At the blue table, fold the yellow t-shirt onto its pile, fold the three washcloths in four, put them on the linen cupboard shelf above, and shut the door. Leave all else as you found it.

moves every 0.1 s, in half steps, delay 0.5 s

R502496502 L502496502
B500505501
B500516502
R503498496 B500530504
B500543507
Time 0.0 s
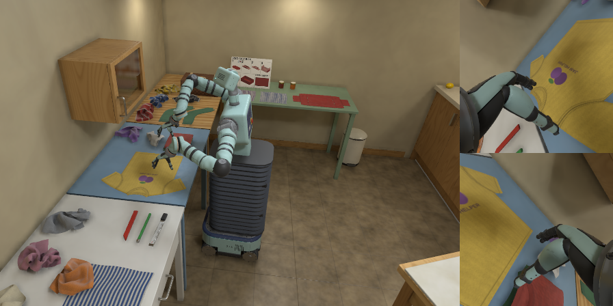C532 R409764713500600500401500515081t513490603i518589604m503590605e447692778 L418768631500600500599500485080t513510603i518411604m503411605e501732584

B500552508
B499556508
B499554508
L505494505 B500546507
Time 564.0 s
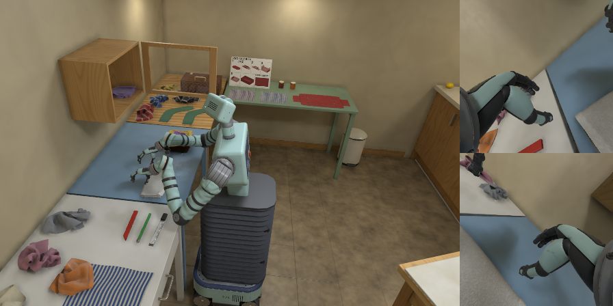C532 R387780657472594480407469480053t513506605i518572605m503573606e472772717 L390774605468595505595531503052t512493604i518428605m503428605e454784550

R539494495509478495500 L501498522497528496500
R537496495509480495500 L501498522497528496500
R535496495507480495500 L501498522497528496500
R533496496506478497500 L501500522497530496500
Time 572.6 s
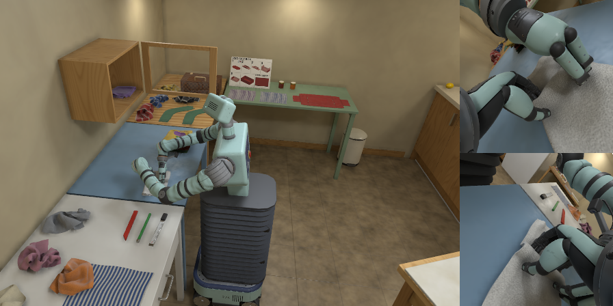C532 R414802645500600497493497400028t512514604i518554605m504555605e465765719 L393801646500600503494503400026t513484605i517445606m503446605e435765566

Rt501505500i500492499m500494500 Lt500496499i500509498m500506499
R502502500t501503500i500491498m500493499 Lm500506499
Rt501512497i499491497m500495497 Li500503499m500507499
Rt503528491i497483492m501490494 L501500496m500507499
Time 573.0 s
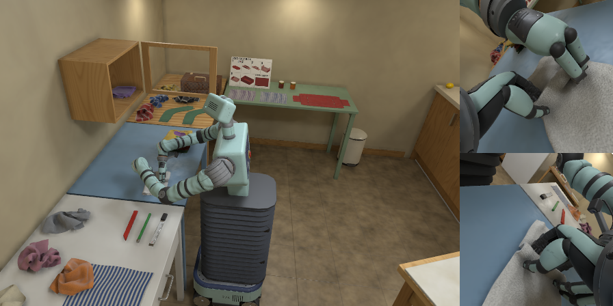C532 R414802645500600497493497400019t512518605i518549606m504551606e465765719 L393801646500600503494503400016t513480605i517450606m503451606e435765566

Rt505540482i496475486m501487492 Lt500488497i499508497m500504497
Rt507539480i496475485m501487493 L501502496t502474491i498518492m501508494
R502502498i496476486 Lt504462482i497525486m502512492
Lt505461480i497526485m502514492
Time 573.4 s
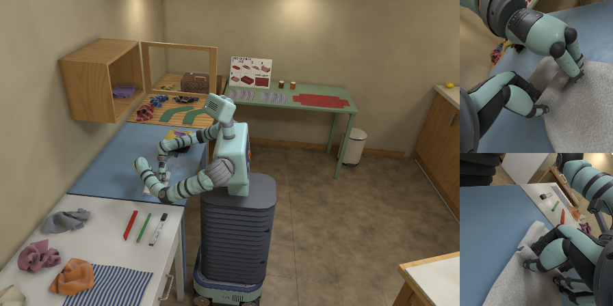C532 R414801645500600497493496400015t512519605i519545606m503547607e465765719 L393801646500600504494504400010t513478605i518456606m503455606e435765566

Rt507538480i496475484m502487493
Rt507539480i496474484m502486493 Li497527484
R502504498 Lt505462479i496527484m503514492
hold
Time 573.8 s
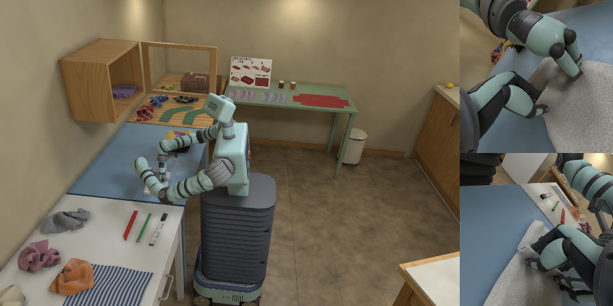C532 R414802645500600497493497400005t511525604i518541605m504544605e465765719 L393801646501600503494503400006t513476605i518457606m503457606e435765566

Rm501486492 Lt505461479i496527483m503515492
R502502500t507540479m501485492
L500500498
Li495527483m503515491
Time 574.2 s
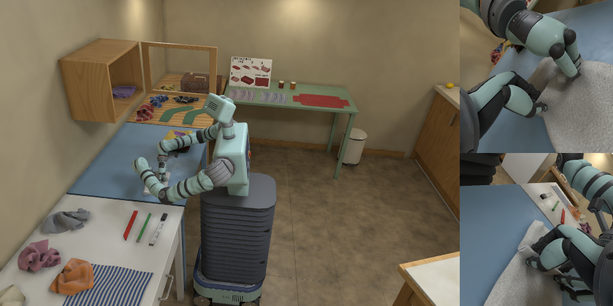C532 R413802645500600497493497400004t511525604i518541605m503543605e465765719 L393801646501600503494503400004t513474604i518458606m502458605e435765565

R502504498
hold
R502502500
hold
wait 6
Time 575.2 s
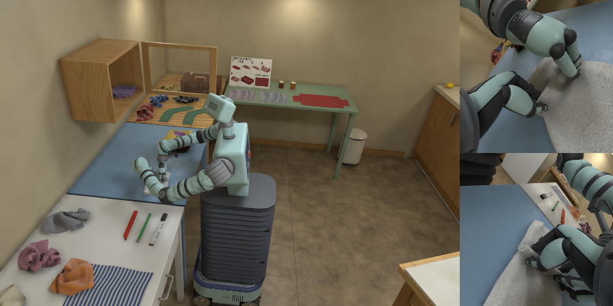C532 R414802645500600497493497400004t511525604i518541605m503542605e465765719 L393801646500600503494503400003t513474604i518458605m502458606e435765566

hold
R502500500 L500498498
R502494500 L500494498
R502486498i495473483 L500486498
R502478498 L500476498500502500500
R502468498 L501468496
R504460499 L502462498
R504458499 L502458498
R502458498 L500456498
R502456498 L500456498
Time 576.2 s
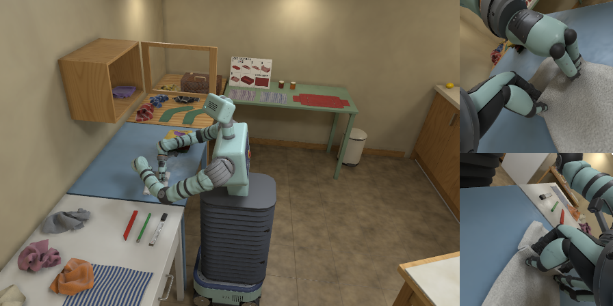C532 R413800645500600497493497400004t511525604i518541605m503542606e465765719 L393799646501600503494503400003t513474604i519458605m502458606e435765565

R502456498 L500456498
R502456500502500500500 L500456498
R502454500 L502454500502500500500
R504454503502500498500 L502452502
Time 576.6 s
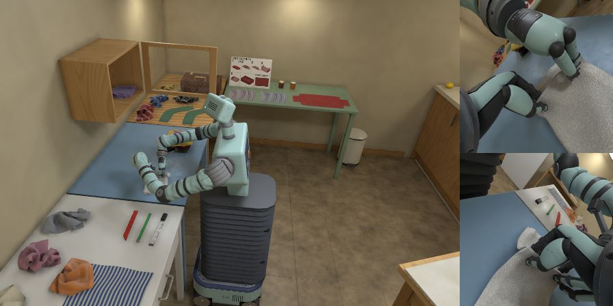C532 R414792645500600497493497400004t511525604i518541605m503542606e463761721 L393792646501600503493503400003t513474604i519458605m502458606e433762565

R503454506504500499500 L501452504502500500500
R503456508 L501454508t505460479
R503460510502500500500 L501458510502500500500
R504466515504500499500 L502464514504500501500
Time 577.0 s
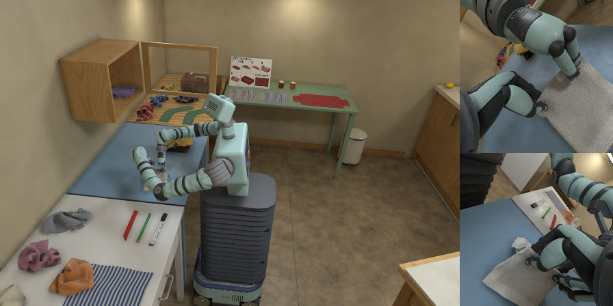C532 R413783645499600497493497400004t511525604i518541605m503542606e460755722 L393783646501600503493503400003t513474604i519458605m502458606e430758564

R503472521506500499500 L503470521506500501500t505460478
R505478527508500499500 L504474529506500499500
R505480535508500499500 L503478535506500499500i495528483
R505486539506500499500t507541479e514490516 L503486539
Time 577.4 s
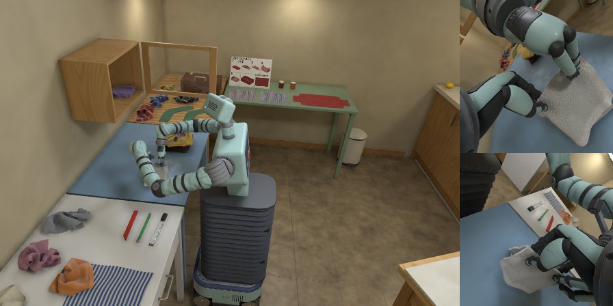C532 R414773647500600499493499400004t511525604i518541605m503542606e458748724 L393774648500600504493504400003t513474605i519458605m502458606e428753565

R505492537 L503494537504500501500m503516491
R506498531m502485491 L504498529
R505502523t507541478 L503502521
R504502513500500500500 L502502512
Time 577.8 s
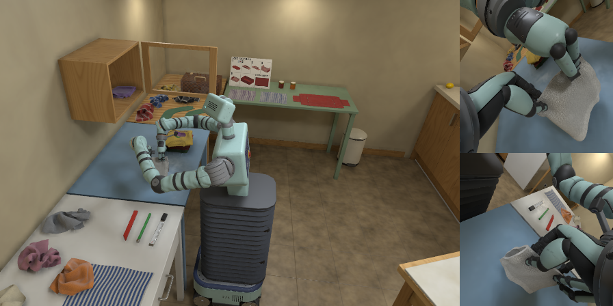C532 R414768652500600504493504400004t511525604i518541605m503542606e458742727 L393768653501600508493508401003t513474605i519458606m502458606e427749568

R503502506 L501500506
hold
hold
hold
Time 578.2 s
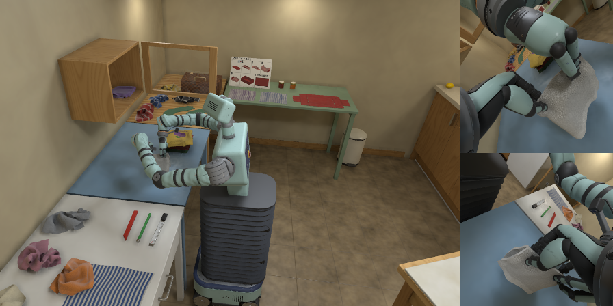C532 R415767661501600506493506400004t511525605i518541605m503542606e462740731 L394767661501600510493510401003t513474605i518458606m502459607e428747575

hold
hold
hold
hold
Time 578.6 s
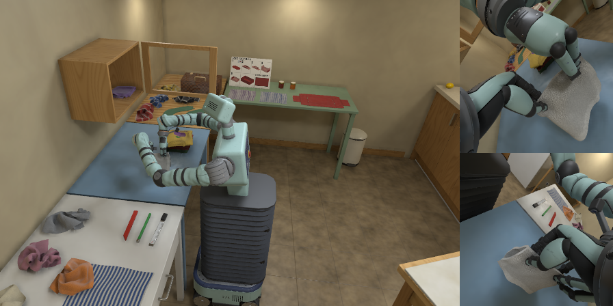C532 R415768662501600506493506400004t511525605i518541605m503542606e463740732 L394768663501599510493510401003t513474605i518458606m502459607e428747577

hold
hold
hold
hold
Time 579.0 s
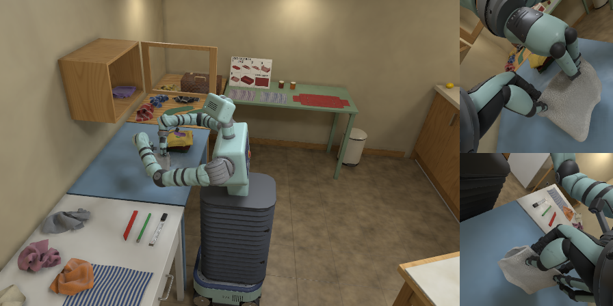C532 R415768662501600506493506400004t511525605i518541605m503542606e463740732 L394768663501599510493510401003t513474605i518458606m502459607e428747577

hold
hold
hold
hold
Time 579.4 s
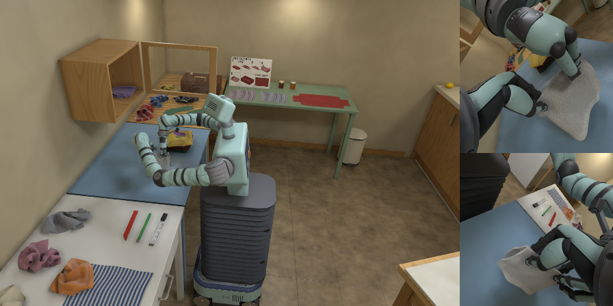C532 R415768662501600506493506400004t511525605i518541605m503542606e463740732 L394768663501599510493510401003t513474605i518458606m502459607e428747577

hold
hold
hold
hold
hold
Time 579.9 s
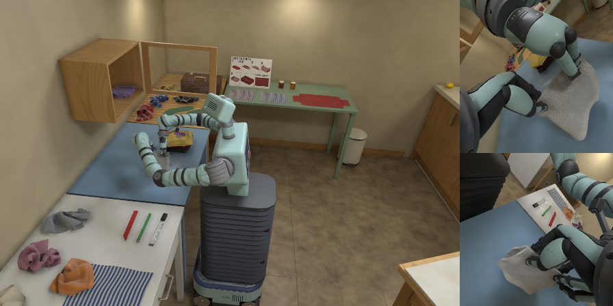C532 R415768662501600506493506400004t511525605i518541605m503542606e463740732 L394768663501599510493510401003t513474605i518458606m502459607e428747577

L501496496502500500500
R503498496502500500500
R503498496504500501500 L501496496504500501500
R503498496506500501500 L503498496506500501500
R503498496508500499500 L503498496508500501500
R503498496510498499500 L501498496510500499500
R503500496512498500500 L501500496512500500500
R503500496512500500500 L503500494512498500500
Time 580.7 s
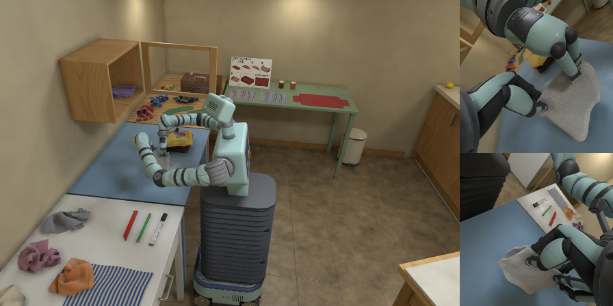C532 R415768662501600507493507400004t511525605i518541605m503542606e463740732 L394768663501599511493511401003t513474605i518458606m502459607e428747577

R504500497512500500500 L503500494512498500500e500512484
R503500496512500500500 L501502494512500502500
R503506492510500499500 L501506490512500502500e500512482
R502512486510500501500 L500512486512500500500m503516490e501512476
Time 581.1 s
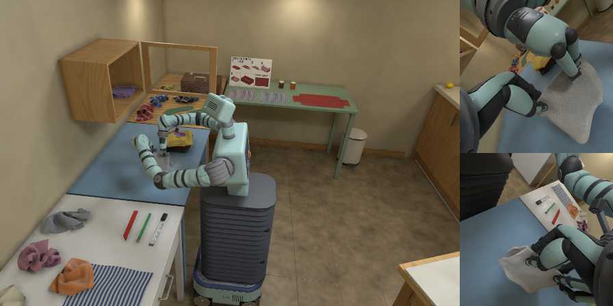C532 R415768663501599513494513401004t511525605i518541605m503542606e461738731 L394768664501598517493517402003t513474605i518458606m502458607e429749576

R501516478508500501500i495474484 L501516480510500499500e502514472
R502518472508500499500 L500518472510500499500e506522471
R502514472508500499500 L500516470508500499500
R501510474 L500510472506500499500
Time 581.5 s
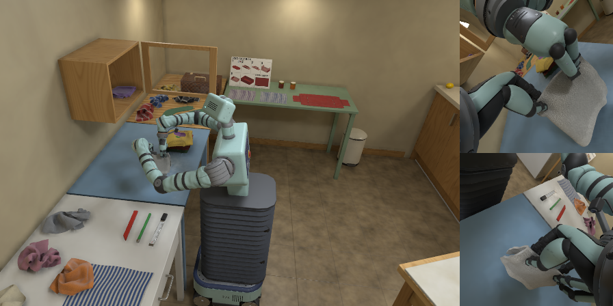C532 R415769662501598522494522403004t511525605i518540605m503542606e459736730 L394769663501597526494526404003t513473605i518458606m502458607e429753573

R501506474502500500500 L500506472
R502504472502500500500 L500504472504502501500
R502504472502500500500 L500504472
R502504472502500500500 L500504470502500500500
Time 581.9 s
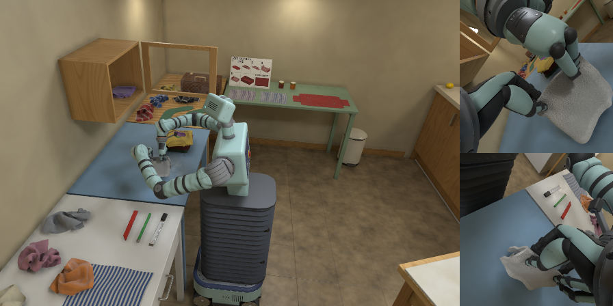C532 R414773658502596528494528404004t511524605i518540605m503542605e455737726 L394773659501594533494533406002t513473605i518458606m502458607e430757566

R502502470504500501500 L500504470502500500500
R502500470 L500500472
R501500476 L499498474502500500500
R501498480 L501498478
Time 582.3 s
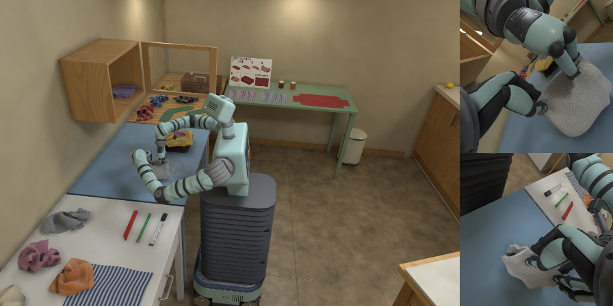C532 R414775653502595530494530405004t511524605i518540605m503542605e452738722 L394775654502593536494536407002t513473605i518458606m502458607e432760561

R502496486 L502498486502500500500
R503498490 L501498490
hold
R502496498502500500500
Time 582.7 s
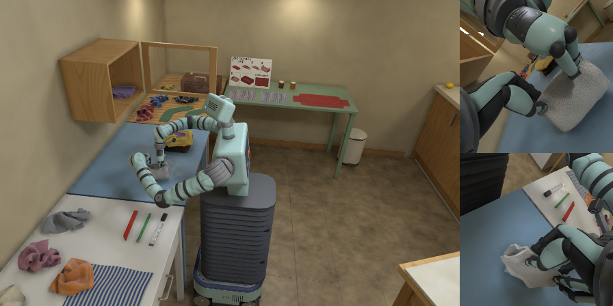C532 R414776647502595532494532405004t511524605i518540605m503542605e448738717 L393776648502593537494537407002t513473605i518458606m502458607e433762556

hold
hold
R504498499
hold
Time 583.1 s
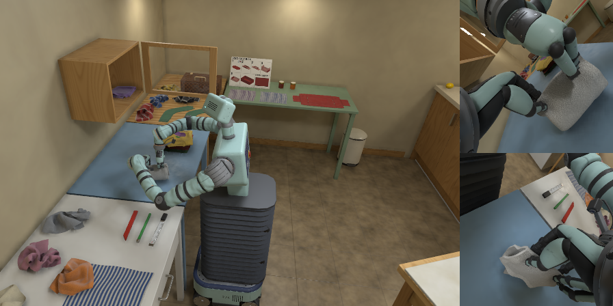C532 R414777644502595532494532405004t511524605i518539605m503542605e446739715 L393777645502593538494538408002t513473605i518458606m502458607e433763554

hold
hold
hold
hold
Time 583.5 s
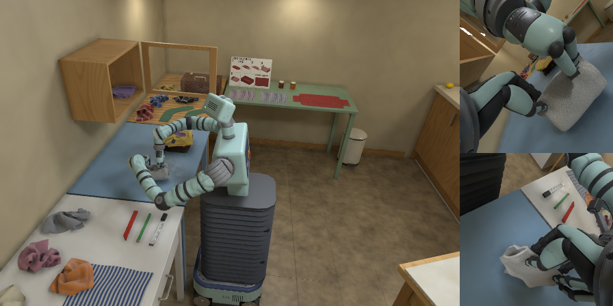C532 R413776644501595533494533406004t511524605i518539605m503542605e446738715 L393777645502593537494537407002t513473605i518458606m502458607e433763553

R503498496 L501498496
R503500494 L501498492
R501502490 L502502488502500498500
R502504484 L500504484
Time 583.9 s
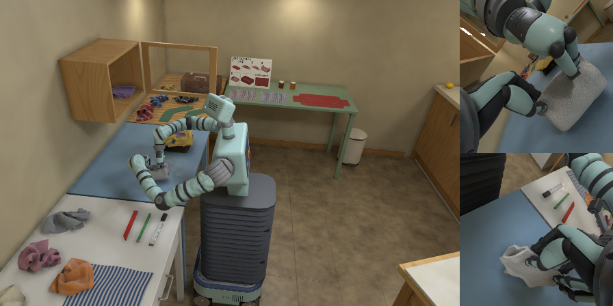C532 R414777644501595533494533406004t511524605i518539605m503542605e446738715 L393777645502593537494537407002t513473605i518458606m502458607e433763553

R503506478 L499506478502500500500
R501510474 L499508474502500500500
R501512474502502498500 L500512472502500500500
R501512474 L499512474504500501500
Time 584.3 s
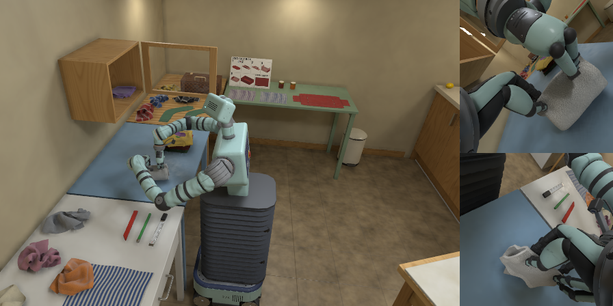C532 R413777644502595533494533406004t511524605i518539605m503542605e446738715 L393777644502593538494538408002t513473605i518458606m502458607e434763553

R502514472 L499514474
R502514472 L500514472502500498500
R501514474502500500500e494520473 L500514472
R501514476 L499514474502502500500
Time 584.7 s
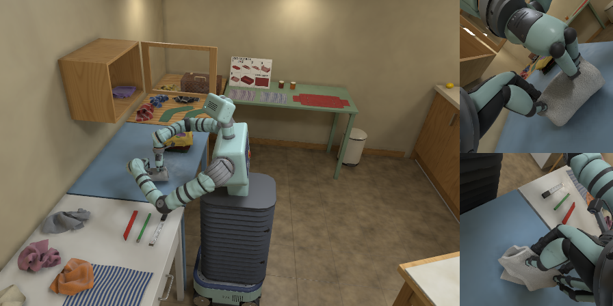C532 R413779639502594533494533406004t511524605i518539605m503542605e444740711 L393779640502592539495539408002t513473605i518458606m502458607e435765550

R501516476 L499516476
R501518476 L499518476502500500500
R503518476 L499518476
R501518476502500500500 L501518476
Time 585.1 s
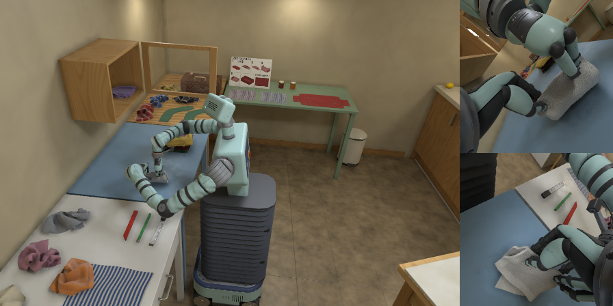C532 R413783633503594534494534406004t511524605i518539605m503542605e442742706 L392783634503591541495541409002t513473605i518458606m502458607e438768546

R501518476 L501518476
R501520478 L499518478502500500500
R503520478 L499518478
R501518478 L501518478502500500500
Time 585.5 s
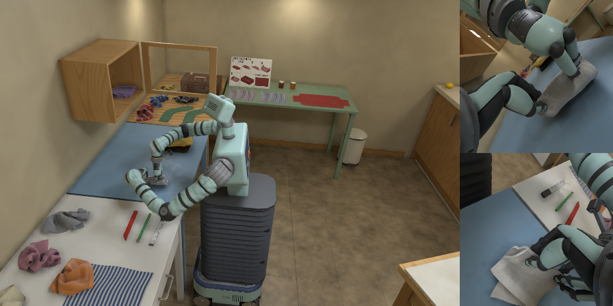C532 R413787628503594534494535406004t511524605i518539605m503542605e441745701 L392787629503591542494542409002t513473605i518458606m502458607e440770543

R501516478 L501518478
R503516478 L501516478502500500500
R502514482 L500514482
R502512486 L500512486
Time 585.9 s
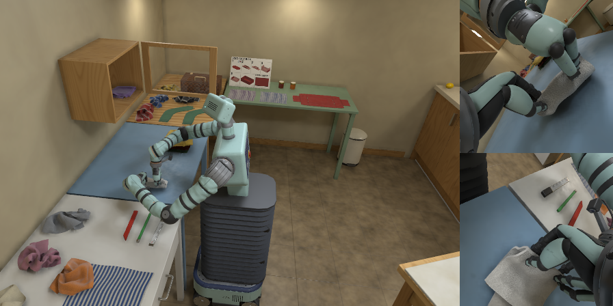C532 R412792623503593535494535407004t511524605i518539605m503542605e440748696 L392792624503590543495543410002t513473605i518458606m502458607e443772540

R501506492 L501506492
R503502496 L501500496
hold
R502498498 L502498500
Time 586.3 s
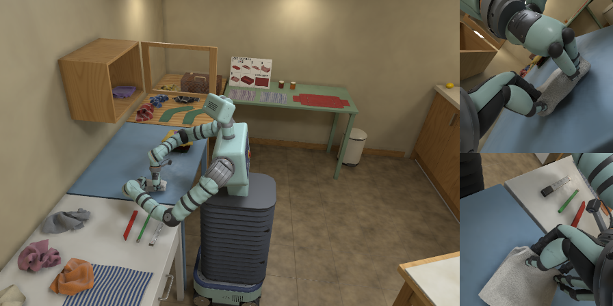C532 R412796618503593535494535407004t511524605i518539605m503542605e440750691 L392796619503590544495544410002t513473605i518458606m502458607e445774538

hold
hold
hold
R504494501t506538481i496479487m501489493 L502494500t504464482i496524486m502513492
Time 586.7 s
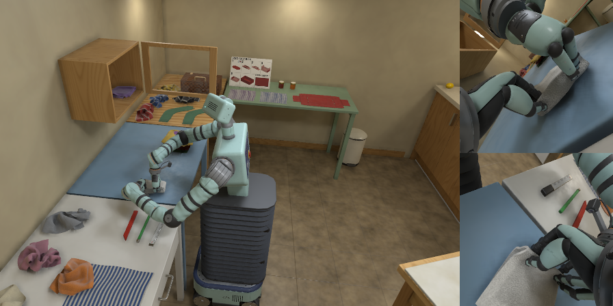C532 R412798617503593535494535407004t511524605i518539605m503542605e440752689 L391798617503590544495544410002t513473605i518458606m502458607e446775537

Rt504520493i499497497m500503498 L502492500t502483493i499506496m501498497
R502492500t502497499i500518501m500518500 L500490500t500506499i500484500m501481498
R502490498t502487500i500524501m500521501 L500490500t500515500i500478500m500481499
R502490498t502484500i499523499m500518500 L502492498t499518500i498477498m501483498
R502492500m500511500 L502492498i499486499m500488499
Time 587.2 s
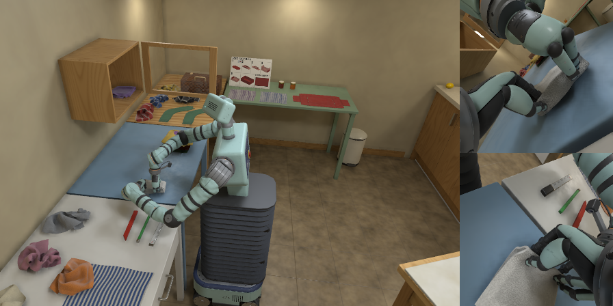C532 R412798616503594535494535407004t511524605i518540605m503542605e440752689 L391798617503590544495544410002t513473605i518458606m502458607e446775537

Rt500496500i499505499m500505499 Lt500505500i499496500m500494500
Rm500501500 Lt500500501m500498501
Ri500499501 Li500502500
Lt500499500m500501500
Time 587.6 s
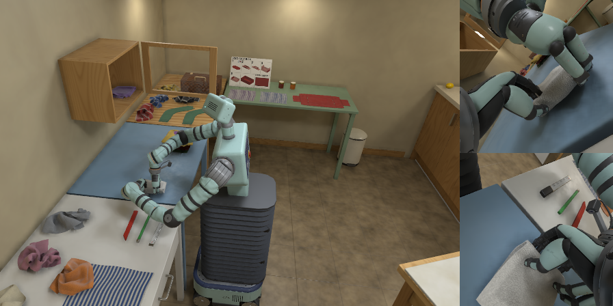C532 R412797616503594535494535407028t512519604i518559606m503560606e440751689 L391797617503590544495544410028t513481604i519441606m503440606e446774537

hold
hold
hold
hold
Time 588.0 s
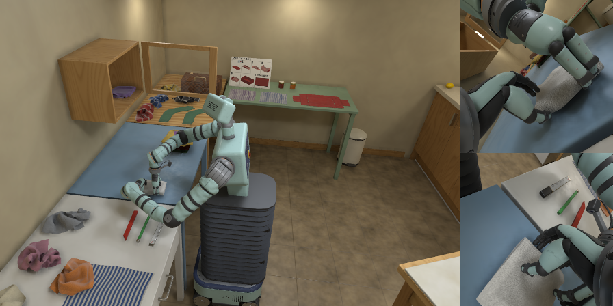C532 R412796616503594535494535407043t513511604i517568605m503567605e439751689 L391796617503590544495544410044t513489605i517433605m504432605e446774536

hold
hold
L504496503
L503496504
R502496502
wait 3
R502492500 L502492498
R502486498498500502500 L503486496
